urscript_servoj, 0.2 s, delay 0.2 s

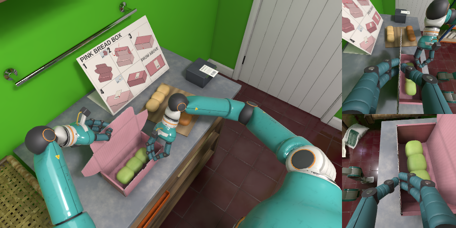R joints 79 51 -30 98 -88 82 -127, 543 -66 71, 0 62 -79, 100 0 0, 0, tips 0 -7 144, 12 7 146, -12 8 146. L joints 111 37 -32 49 -81 90 -142, 672 16 239, 0 -74 -67, -100 -2 3, 0, tips 0 10 145, 12 -6 146, -12 -6 146. Torso joints 342. Base. Camera 224 245 916, 37 -48 -79, -79 -61 0
servoj([1.3792, 0.8962, -0.5307, 1.7099, -1.5420, 1.4275, -2.2181]) # right
rq_move(255) # right
set_thumb([0.000, -0.007, 0.144]) # right
set_index([0.012, 0.007, 0.146]) # right
set_middle([-0.012, 0.008, 0.146]) # right
servoj([1.9389, 0.6545, -0.5512, 0.8533, -1.4073, 1.5779, -2.4729]) # left
rq_move(255) # left
set_thumb([0.000, 0.010, 0.145]) # left
set_index([0.012, -0.006, 0.146]) # left
set_middle([-0.012, -0.006, 0.146]) # left
set_torso([0.342])
set_base([0.000, 0.000, 0.0000])

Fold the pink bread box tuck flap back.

set_thumb([0.000, 0.003, 0.139]) # right
set_index([0.012, -0.002, 0.142]) # right
set_middle([-0.012, -0.001, 0.142]) # right
servoj([1.8535, 0.7170, -0.5375, 1.0820, -1.4444, 1.4837, -2.4399]) # left
set_thumb([0.000, -0.003, 0.140]) # left
set_index([0.012, 0.004, 0.142]) # left
set_middle([-0.012, 0.004, 0.142]) # left
set_base([0.000, 0.000, 0.0001])
